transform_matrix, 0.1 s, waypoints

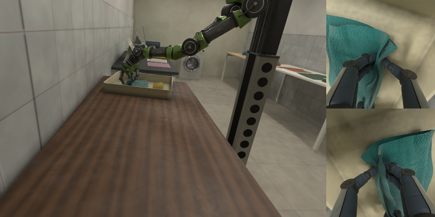R 760 -101 860, 3 0 -100, -99 14 -3, 6, tips 0 -16 146, 12 7 146, -12 8 146. L 767 74 860, 3 0 -100, 99 13 3, 6, tips 0 10 145, 12 -13 147, -12 -14 146. Base. Camera 471 1402 1249, 2 -93 -37, -99 -6 10
right matrix: -0.142 -0.989 0.033 0.760 -0.990 0.142 0.001 -0.101 -0.006 -0.033 -0.999 0.860; gripper: 0.006; thumb: 0.000 -0.016 0.146; index: 0.012 0.007 0.146; middle: -0.012 0.008 0.146
left matrix: -0.131 0.991 0.035 0.767 0.991 0.131 0.003 0.074 -0.002 0.035 -0.999 0.860; gripper: 0.006; thumb: 0.000 0.010 0.145; index: 0.012 -0.013 0.147; middle: -0.012 -0.014 0.146
base: 0.000 0.000 0.000

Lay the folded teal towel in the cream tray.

right matrix: -0.143 -0.989 0.034 0.762 -0.990 0.143 0.001 -0.101 -0.006 -0.034 -0.999 0.859; gripper: 0.001; thumb: 0.000 -0.006 0.142; index: 0.012 0.000 0.144; middle: -0.012 0.001 0.143
left matrix: -0.131 0.991 0.036 0.769 0.991 0.131 0.003 0.074 -0.002 0.036 -0.999 0.860; gripper: 0.000; thumb: 0.000 0.000 0.141; index: 0.012 -0.005 0.144; middle: -0.012 -0.006 0.144
